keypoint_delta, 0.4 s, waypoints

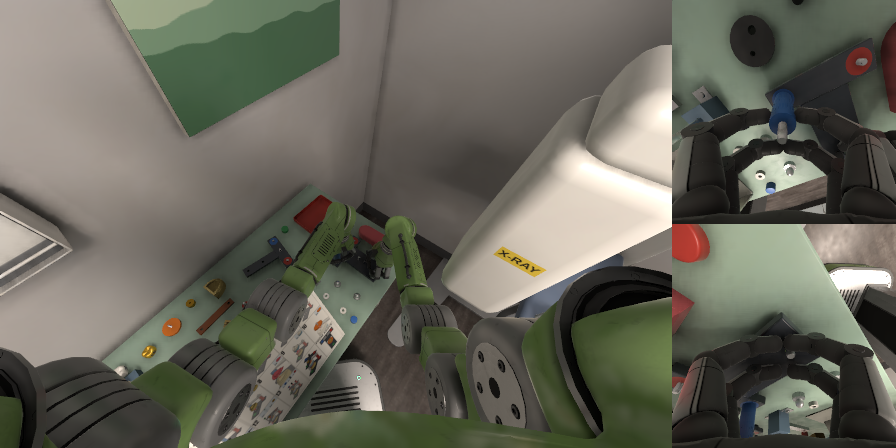R 142 868 379, -22 97 -10, 18 -7 -98, 0, tips 18 -9 124, 18 8 126, -18 10 128, -18 -10 128. L 11 816 406, 0 100 0, 93 0 36, 21, tips 20 17 131, 18 -20 131, -18 -7 129, -18 7 129. Base. Head -7 56. Camera 1683, 0 83 56, 100 0 0

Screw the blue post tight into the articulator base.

R500509497488505553509495441t500471509i500529506m500518503r500481502 L500498500513501505488500495t500510500i500491500m500486501r500514501 B500500500
